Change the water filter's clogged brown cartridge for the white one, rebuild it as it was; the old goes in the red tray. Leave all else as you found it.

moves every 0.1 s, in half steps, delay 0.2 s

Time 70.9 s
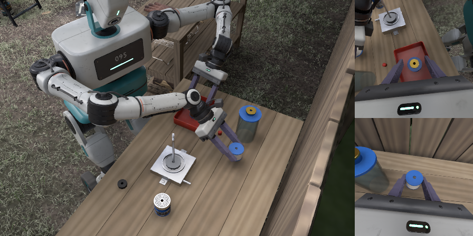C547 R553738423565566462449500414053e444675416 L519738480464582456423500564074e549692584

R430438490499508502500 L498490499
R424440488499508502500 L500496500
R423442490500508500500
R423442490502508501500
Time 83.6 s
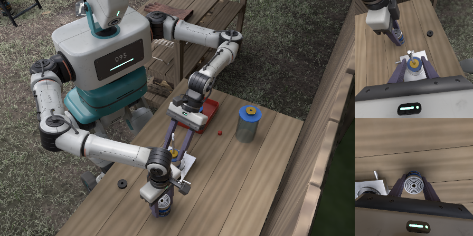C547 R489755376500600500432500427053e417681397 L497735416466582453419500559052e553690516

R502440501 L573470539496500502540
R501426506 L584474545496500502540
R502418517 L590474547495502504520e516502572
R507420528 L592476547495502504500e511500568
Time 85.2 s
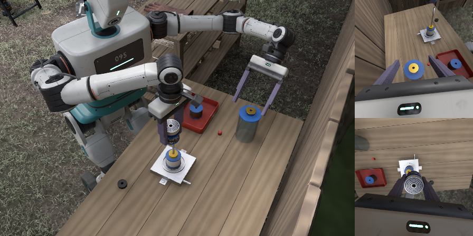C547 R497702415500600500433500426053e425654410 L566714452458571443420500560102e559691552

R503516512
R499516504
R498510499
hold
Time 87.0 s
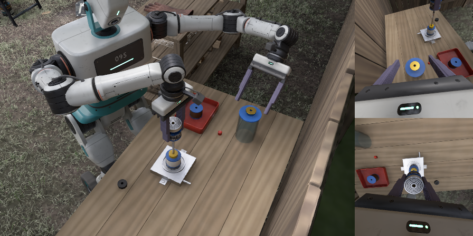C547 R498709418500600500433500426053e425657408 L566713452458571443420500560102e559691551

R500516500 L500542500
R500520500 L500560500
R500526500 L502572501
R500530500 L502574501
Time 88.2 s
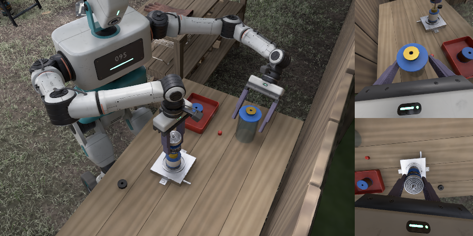C547 R498729418499600500433500426053e425666404 L566738452458571443420500560102e558699555

R499514502
R500508500
hold
hold
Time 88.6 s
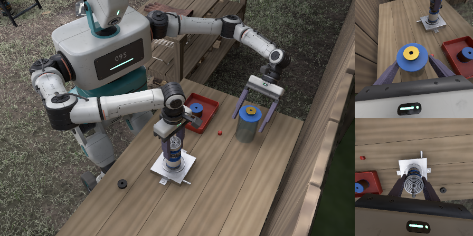C547 R498734418500600500433500426053e425668403 L566738452458571443420500560102e558699555

R500500500500498500523 L500500500500500500468
hold
hold
hold
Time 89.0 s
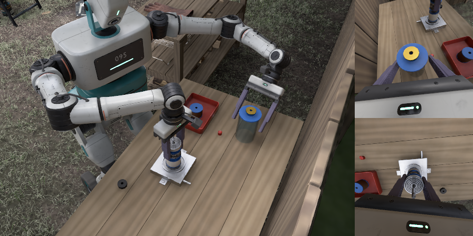C547 R498734418500600500433500426076e425668403 L566738452458571443420500560100e558699555

hold
hold
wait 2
R500490500 L500496500
R500474500 L498492499
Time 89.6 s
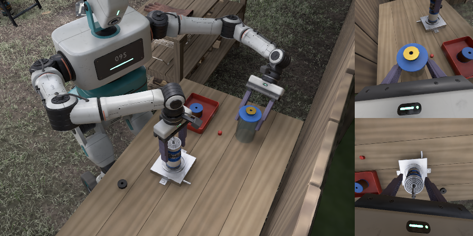C547 R498734418500600500433500426076e425668403 L566738452458571443420500560075e558699555

R500452500 L495480496
R499432502 L488470493
R500414503 L477460488
R500406500 L468452483e501482498
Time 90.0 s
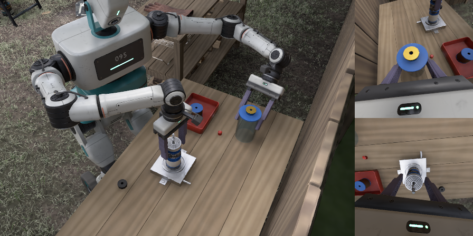C547 R498726418500600500433500426076e424663405 L566735451458571443420500559075e558698555

R497410498 L457448478e502478494
R488424496500498500476 L448446473e502480491
R473458490500496500500 L442448471
R459492482500494500500 L443448470
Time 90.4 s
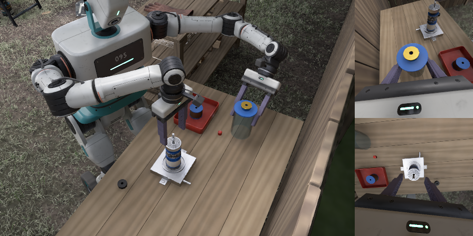C547 R497706418500600500433500425076e425655409 L557724447458571443420500559075e558693553

R444526475500490500500e441508466 L441446469
R432548471500488500500 L438446469
R426558469500488500500 L438448469
R427562468500486500500 L441450469
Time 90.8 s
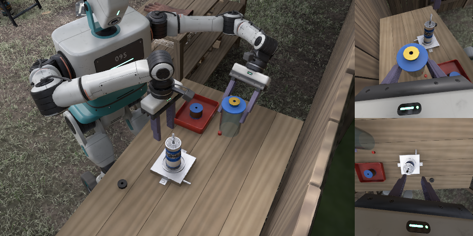C547 R485708412500600500439500421052e412657402 L542711440458571443420500559075e559689547

R427560468500486500500 L441448469
R426560469500488503500 L441448469e496470462
R428560469500488503500 L440448470e494466465
R433562470500488500500e427532491 L442448471
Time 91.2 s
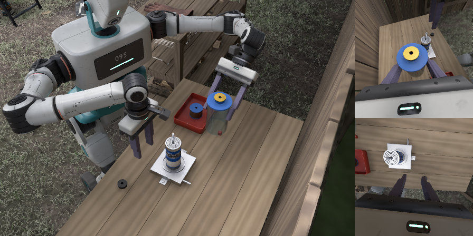C547 R470720406501600500446500416052e394666395 L530701433458571443420500560075e558684539

R441568476500490500500 L440448470
R456572482500492500500 L441448469
R474574488 L443448470
R489568494499498502500 L443448470
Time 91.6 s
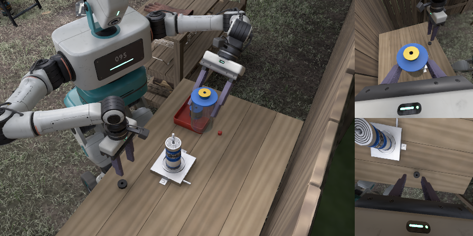C547 R456735400501600500454500411052e380674393 L517690427458571443420500560075e556676529

R496550499 L443452470
R499530502 L446462472
R500514500 L455480476e484476475
L465502484
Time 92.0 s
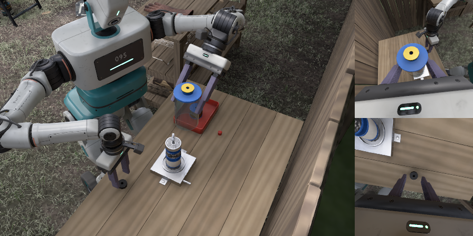C547 R454749399500600499455499411052e379679392 L502678419458571443420500560075e551669519

L476528489
L486552492
R500500500 L495568496
L500578500
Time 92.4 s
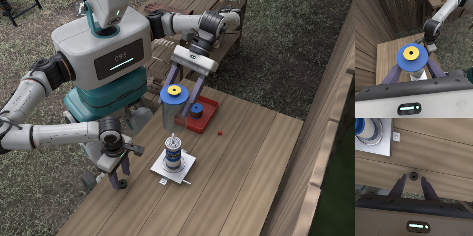C547 R454749399500600499455499411052e379679392 L496684416458571443420500559075e550670517

L502584501e514536515
L500584500
L500578500
L499574502
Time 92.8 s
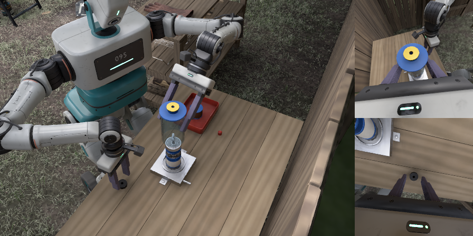C547 R454749399500600499455499411052e379679392 L497700416458571443420500559075e553679520

L500562503
L502548501
L500532500
L500518500
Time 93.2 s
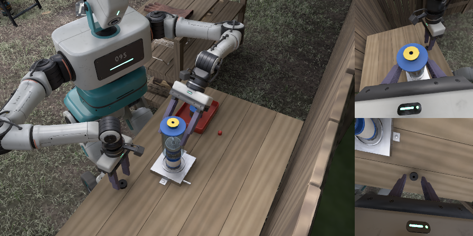C547 R454749399500600499455499411052e379679392 L496717416458571443420500560075e555686521

L500508500
hold
hold
hold
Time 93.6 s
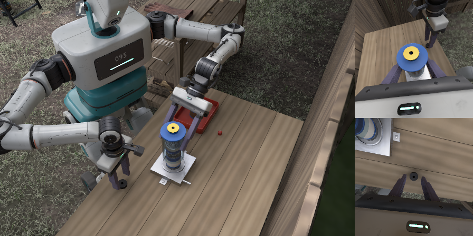C547 R454749399500600499455499411052e379679392 L496719416458571443420500560075e555688521

L500502500
L500506500
L500510500
L500510500
L500510503
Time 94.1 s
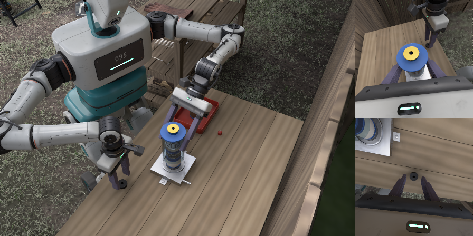C547 R454749399500600499455499411052e379679392 L496720416458571443420500560075e555688521

L500510503
L500506500
Le500494500
hold
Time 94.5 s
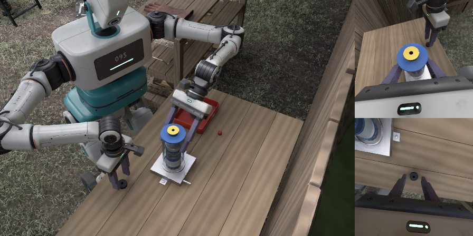C547 R454749399500600499455499411052e379679392 L496723416458571443420500560075e555689522

hold
hold
hold
R500506500 L500500500
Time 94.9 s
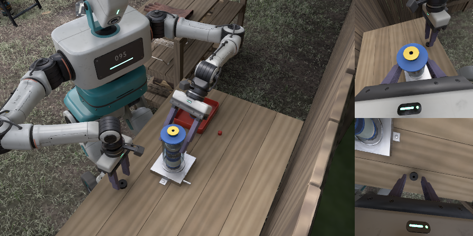C547 R454749399500600499455499411052e379679392 L496723416458571443420500560075e555689522

R500516500 L500504500
R500522500 L500510500
R501524498 L500514500
R500518500 L502518501
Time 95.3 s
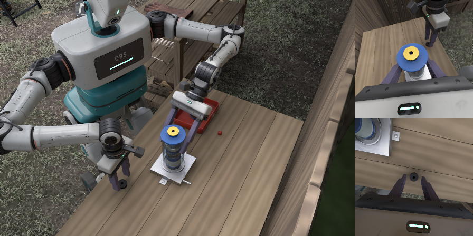C547 R454752399500600499455499411052e379680392 L496724416458571443420500560075e555689522

R500512500 L502522501
L499522502
L500520500
L500516500
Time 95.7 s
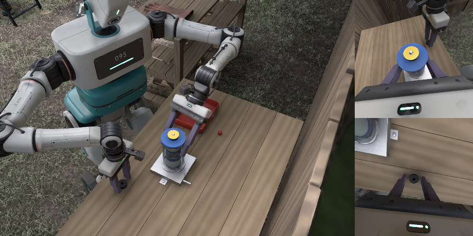C547 R454755399500600499455499411052e379681392 L496729416458571443420500560075e555692522

L500514500
L500510500
L500504500
hold
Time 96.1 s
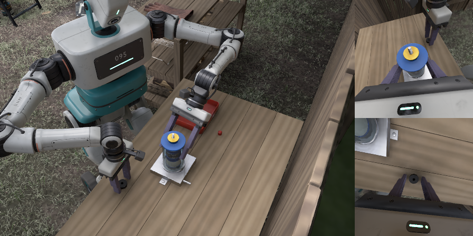C547 R454755399500600499455499411052e379681392 L496732416458571443420500560075e555693522

R500500500502500501460
R500500500502500501460
R500500500500500500460
hold
R500500500500500500460
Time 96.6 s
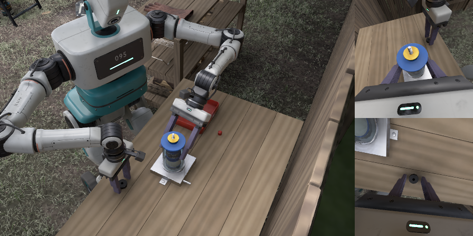C547 R454755399499600500455500411050e380681392 L496732416458571443420500560075e555693522

hold
hold
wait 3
R500496500 L500502500500500500527
R500486500
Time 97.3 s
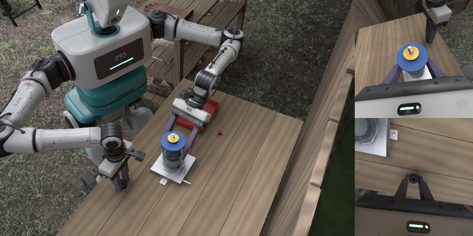C547 R454755399499600500455500411032e380681392 L496732416458571443420500560075e555693522

R500468500
R502448501
R508430503
R517420508500498500500 L502498501
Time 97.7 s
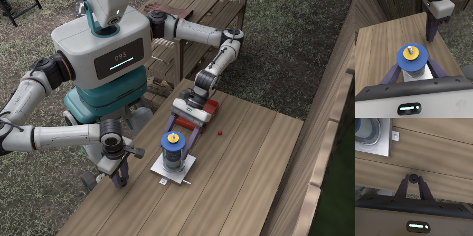C547 R454748399500600500455500411032e379679392 L496732416458571443420500560102e555694522

R534422515e535460506 L505492506
R549428521500498500500e554458508 L509482514e505488516
R562432527500498500500e566462509 L520466527e508478529
R570436530500498500500e575462513 L530452540
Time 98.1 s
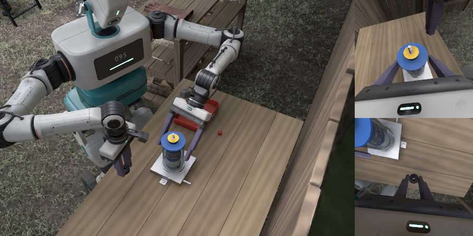C547 R461731402500600500456500410032e387671393 L498731417458571443420500559102e556693524

R572440531500496500500e576464519 L537452548504500498500
R572442531 L543460552508500496460
R573440529501498498500 L547482550513498492460
R573440529498496499500 L551508545518498486460
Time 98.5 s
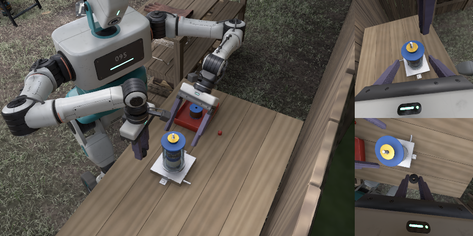C547 R479715410499600500458500409032e404662397 L507720429460574446419500559102e558688534

R570446530498496499500 L556530542524498481500
R567454527 L559544541529496482500
R553472522 L556548542530496480460e498482493
R538490516498498499500 L558548543530498480476e497482490
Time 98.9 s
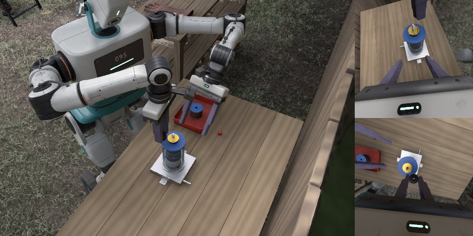C547 R493705416499600500460500408032e421657406 L518726438470586458418500557062e558685536

R520504507 L559544541530498480500e497484488
R509514502 L559546541528496479500e496488485
L556546542528496479500
L555544543530496480500
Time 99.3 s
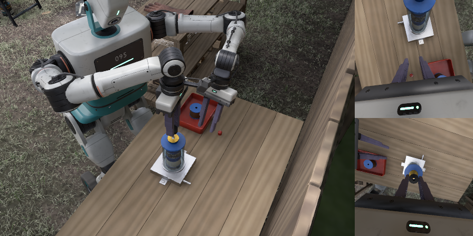C547 R498705418500600499461499408032e426656409 L531736447485596478417500555038e558681535

R500500500 L550540537525496484500
L538536529520498487500
L524530518514500491500
L513520510506500495500
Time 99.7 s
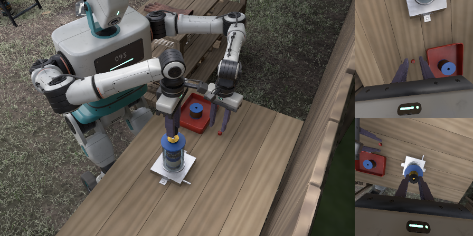C547 R498705418500600499461499408032e426657409 L542746456498600498415500553038e557682531

L505510504502500497500
hold
hold
hold
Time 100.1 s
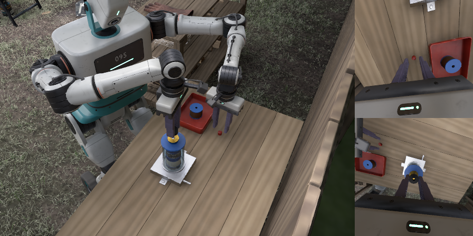C547 R498705418500600499461499408032e426657409 L544748456500600500415500553038e557683530

hold
R500504500
R500508500
R500510500
R500510500
R500510500
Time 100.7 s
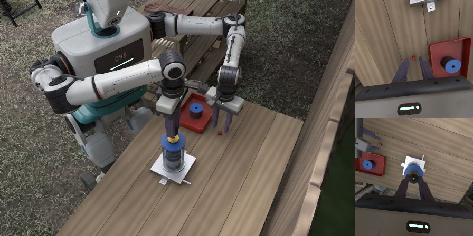C547 R498707418500600499461500408032e426657408 L543748456500600500415500553038e557683530

R500510500
R500510500
R500510500
R500510500
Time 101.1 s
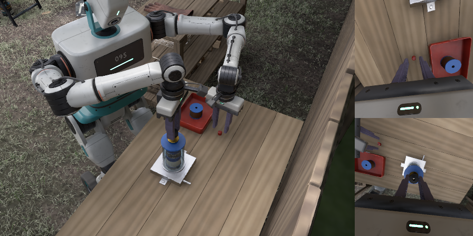C547 R498709418500600499461499408032e426658408 L543748456500600500416500553038e557683530

R500510500
R500510500
R500510500
hold
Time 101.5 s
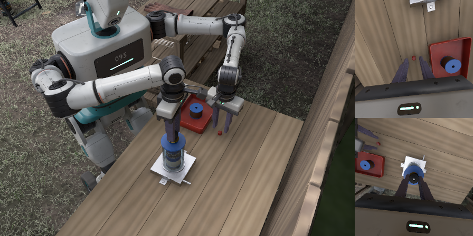C547 R498711418500600499461500408032e425659407 L543748456500600500415500553038e557683530

hold
R500504500500548500500e496490502
R500504500500598500500
R500504500500614500500
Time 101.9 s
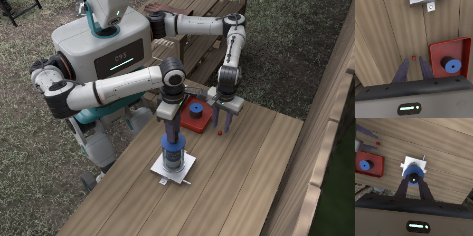C547 R498712418500600500456500410032e425659407 L543748456500600500415500553038e557682530

R500504500500616500500e494482508
R500504500500616500500
R500504500500610500500
R502504501500584500500
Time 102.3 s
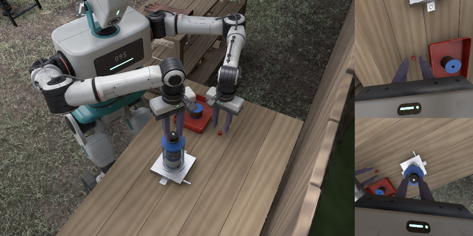C547 R498712418500600500403500475032e424655409 L543748456500600500415500553038e557683530

R502504501500556500500 L500500500
R502504501500542500500
R502504501500538500500
R502504501500538500500e498490506
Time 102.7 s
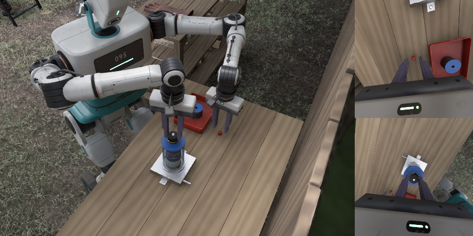C547 R498712418500600500405500531032e424653410 L543748456500600500416500553038e557682530

R502504501500544500500
R502504501500572500500
R502504501500596500500
R502504501500580500500
